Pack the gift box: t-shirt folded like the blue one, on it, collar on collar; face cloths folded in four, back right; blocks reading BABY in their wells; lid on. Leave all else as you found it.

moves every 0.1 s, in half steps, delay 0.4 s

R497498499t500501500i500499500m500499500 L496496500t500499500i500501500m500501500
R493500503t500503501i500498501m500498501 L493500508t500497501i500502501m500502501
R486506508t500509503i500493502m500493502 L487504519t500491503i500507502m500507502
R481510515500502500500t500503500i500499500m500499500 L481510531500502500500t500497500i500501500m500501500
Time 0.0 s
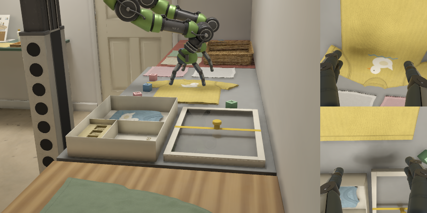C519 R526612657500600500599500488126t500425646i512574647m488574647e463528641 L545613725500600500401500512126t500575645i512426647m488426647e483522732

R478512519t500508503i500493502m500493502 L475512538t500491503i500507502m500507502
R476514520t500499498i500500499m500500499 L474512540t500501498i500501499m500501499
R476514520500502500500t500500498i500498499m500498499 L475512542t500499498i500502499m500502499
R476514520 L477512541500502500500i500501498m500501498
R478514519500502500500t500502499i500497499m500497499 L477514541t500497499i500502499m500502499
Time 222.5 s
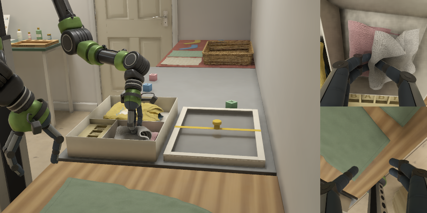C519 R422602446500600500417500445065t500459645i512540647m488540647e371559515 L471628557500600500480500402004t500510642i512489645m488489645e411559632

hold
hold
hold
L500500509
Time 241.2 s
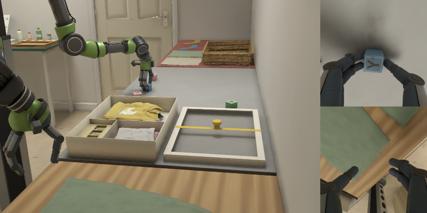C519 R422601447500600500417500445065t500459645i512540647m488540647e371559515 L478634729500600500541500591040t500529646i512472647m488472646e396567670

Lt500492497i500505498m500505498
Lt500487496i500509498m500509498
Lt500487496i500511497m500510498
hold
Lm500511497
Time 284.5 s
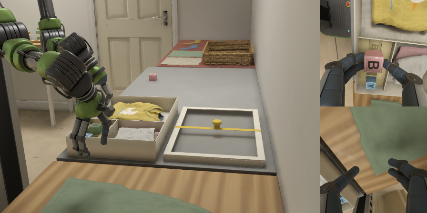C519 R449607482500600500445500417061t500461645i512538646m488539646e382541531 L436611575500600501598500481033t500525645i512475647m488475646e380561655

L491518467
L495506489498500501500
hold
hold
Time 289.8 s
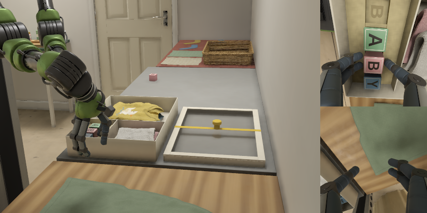C519 R449607482500600500445500417061t500461645i512538646m488539646e382541532 L433628555500600500597500477045t500532645i512469647m488470646e384551637

L498460501m500498500
Lt500501500
L499486503m500501500
hold
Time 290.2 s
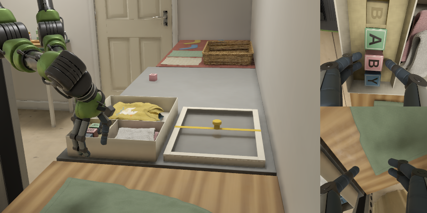C519 R449607482500600500445500417061t500461645i512538646m488539646e382541532 L433625555500600500597500477049t500534645i512467646m488467646e384551638

hold
hold
L509474540499496498500t500501500i500498500m500499500
L520454579499490498500t500502500m500498500
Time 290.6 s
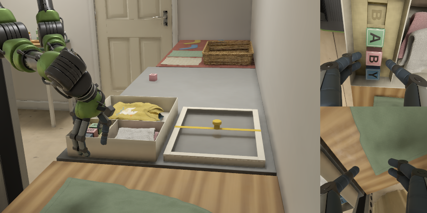C519 R449607482500600500445500417061t500461645i512538646m488539646e382541532 L433621555500600500597500477051t500534645i512467647m488466646e384552638

L530452614500484500500
L535464631500482500500
L537478639500478500500t500501500i500499500
L539488640500476500500t500501500
L540492642500474500500i500499500
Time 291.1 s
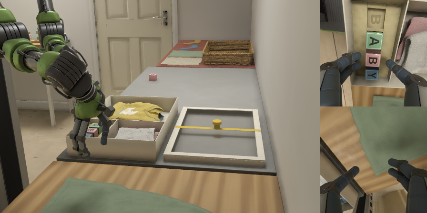C519 R449608481500600500445500417061t500461645i512538646m488539646e382541532 L434618559500600500598500479052t500535645i512466647m488466646e383554642

L541494644500472500500
L540494647502472499500
L540494647502472499500t500501500i500499500m500499500
L538496643502472499500
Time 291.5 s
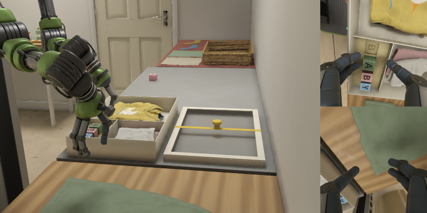C519 R449607482500600500445500417061t500461645i512538646m488539646e382541532 L439614576500600500599500488054t500536645i512465647m488465646e381562657

L537496639500472500500
L537496639500470500500
L538496641500470500500
L536498642502470499500
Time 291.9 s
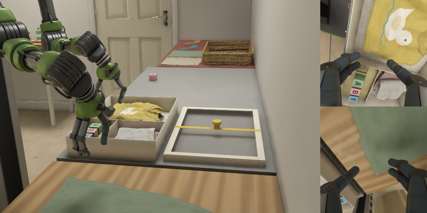C519 R449607482500600500445500417061t500461645i512538646m488539646e382541531 L447613601500600500600500504055t500537645i512464647m488465646e378566670

L536498642502472499500i500499500m500499500
L534498643502472499500
L532498644502472499500
L530498644502472499500
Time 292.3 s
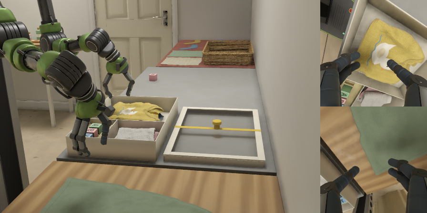C519 R449607482500600500445500417061t500461645i512538646m488539646e382541531 L453612622500600499598500520056t500537645i512464647m488464646e374568679

L529500645502472499500
L529500645500472500500
L527500646500472500500
L527500646502472499500
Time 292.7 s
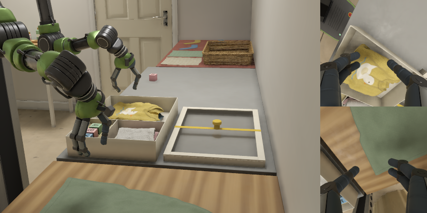C519 R449607482500600500445500417061t500461645i512538646m488539646e382541531 L459612644500600499594500534057t500538645i512463647m488463646e370569685

L527500646502474499500
L526502649502474499500
L526502649502472499500
L525504647502472499500
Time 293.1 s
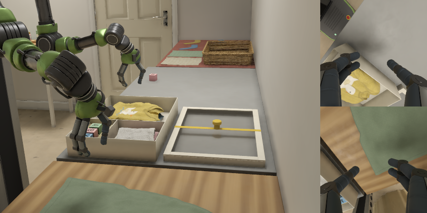C519 R449607482500600500445500417061t500461645i512538646m488539646e382541531 L464612666500600499588501548057t500538645i512463647m488463646e368569687

L525504642502474499500
L525506642502474499500
L526506644502474499500
L525506647502474499500
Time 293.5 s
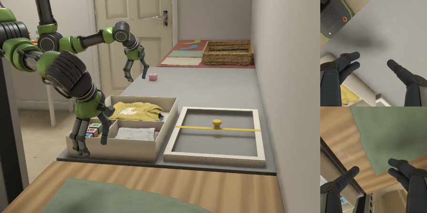C519 R449607482500600500445500417061t500461645i512538646m488539646e382541531 L468612689500600499580500560057t500538645i512463647m488463646e369569688

L525508647500474500500
L524508645500476500500
L524508645502476499500
L523510643502476499500
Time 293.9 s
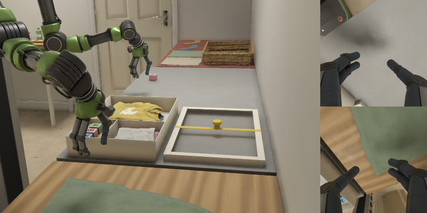C519 R449607482500600500445500417061t500461645i512538646m488539646e382541531 L473613711500600500571500571057t500538645i512463647m488463646e375568690

L522510641502478499500
L522512641502478499500
L522512641502478499500
L523516643502480499500
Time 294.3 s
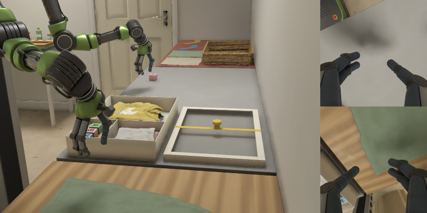C519 R449607482500600500445500417061t500461645i512538646m488539646e382541531 L477615733500600499560501580057t500538645i512463647m488463646e383567695

L523520643500482500500
L521528642500484500500
L518534632502486499500
L512528594502490499500
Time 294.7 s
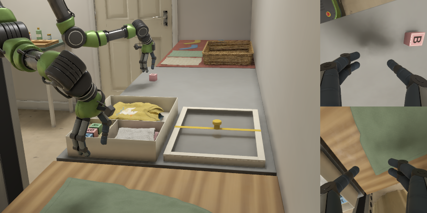C519 R449607482500600500445500417061t500461645i512538646m488539646e382541531 L481617755500600500550500586057t500538645i512463647m488463646e393563703

L504516553
hold
L498500505
L498498501
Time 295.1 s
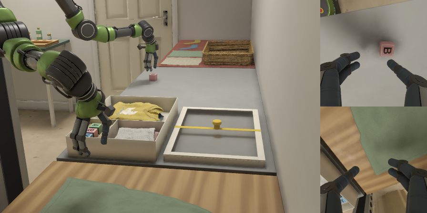C519 R449607482500600500445500417061t500461645i512538646m488539646e382541531 L485621776500600499542501591057t500538645i512463647m488463646e404556715

hold
L498500501t500499500i500501500m500501500
L498512501500498500500
L498524501500496500500m500500501
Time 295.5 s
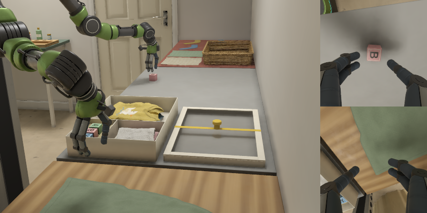C519 R449607482500600500445500417061t500461645i512538646m488539646e382541531 L486623783500600500540500592057t500538645i512463647m488463646e408552719

L498532501t500496500i500503500m500503500
L496536502500496500500t500498500
L496534502t500496500i500503500m500503500
L496532500t500498500i500503500m500502500
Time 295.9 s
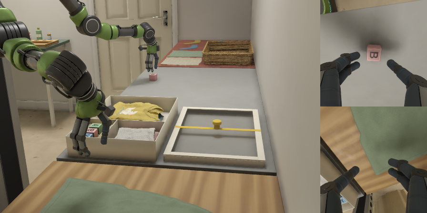C519 R449607482500600500445500417061t500461645i512538646m488539646e382541531 L486624783500600500540500592056t500537645i512464647m488464646e408552719

L497530499t500496500i500503500m500503500
L497528499t500499500i500501500m500501500
Lt500501500
L497510499
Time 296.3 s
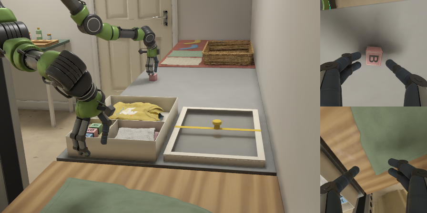C519 R449607482500600500445500417061t500461645i512538646m488539646e382541531 L486628783500600500538500592052t500535645i512466647m488466646e409551720

Lt500501500
Li500501500
Lt500496500i500503500m500503500
Lt500498500i500502500m500502500
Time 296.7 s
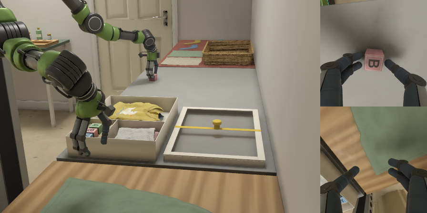C519 R449607482500600500445500417061t500461645i512538646m488539646e382541531 L485634783500600500538500593047t500532645i512468647m488468646e411550721

Lt500495499i500504499m500504499
Lt500498500i500502500m500503500
Lt500497500i500503500
Lt500500501i500501500
hold
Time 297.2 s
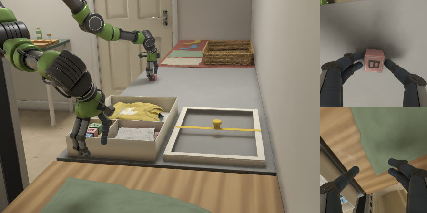C519 R449607482500600500445500417061t500461645i512538646m488539646e382541531 L485634783500600500538500593043t500530645i512470647m488470646e411550721

Lt500501500
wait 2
Lt500495500i500504500m500505500
hold
Lt500495500i500504500m500505500
Lt500498499i500501499m500502499
Lt500493498i500505499m500505499
Lt500488496i500509498m500509498
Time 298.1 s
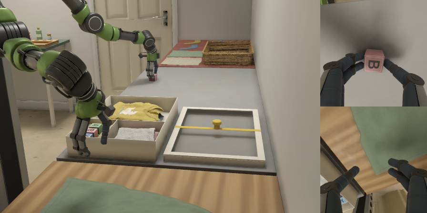C519 R449607482500600500445500417061t500461645i512538646m488539646e382541531 L485634783500600500538500593036t500527645i512474646m488474647e411550721

Lt500487496i500510498m500510497
Lt500487496i500510497m500511497
hold
hold
hold
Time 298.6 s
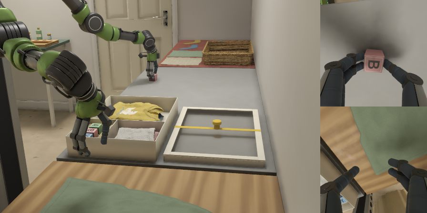C519 R449607482500600500445500417061t500461645i512538646m488539646e382541531 L485634783500600500538500593033t500525645i512475646m488475647e411550721

hold
L499460487500502500500
L497424469500504500500
L492410438500508500500
L485420410500512500500
L482438387500516500500
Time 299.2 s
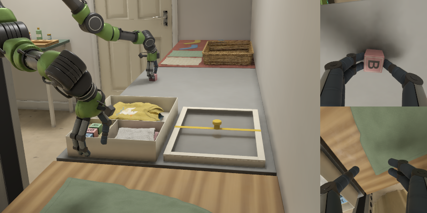C519 R449607482500600500445500417061t500461645i512538646m488539646e382541531 L485634783500600500538500593033t500525645i512475646m488475647e411550721

L481452375500520500500
L478462369498520501500
L477470368498522501500
L475476368498522501500
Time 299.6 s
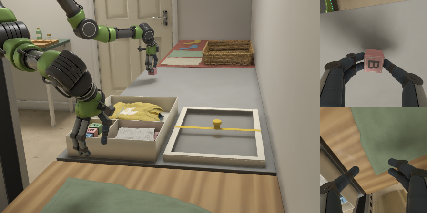C519 R449607482500600500445500417061t500461645i512538646m488539646e382541531 L485622774500600501541500591033t500525645i512475646m488475647e405556715

L474480369498522501500
L470484366498524501500
L469486365498524501500
L469488365498526501500
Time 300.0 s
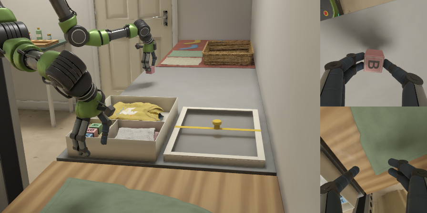C519 R449607482500600500445500417061t500461645i512538646m488539646e382541531 L482617757500600501550499587033t500525645i512475646m488475647e395562704

L470488366500526500500
L469488369500528500500
L469488369497528499500
L469490369498528501500
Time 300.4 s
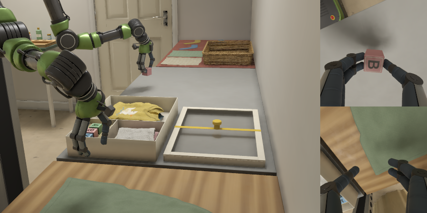C519 R449607482500600500445500417061t500461645i512538646m488539646e382541531 L478614736500600501560500580033t500525645i512475646m488475647e385566696

L469492369498528501500
L469492369498528501500
L469492369498528501500
L469492369497528499500
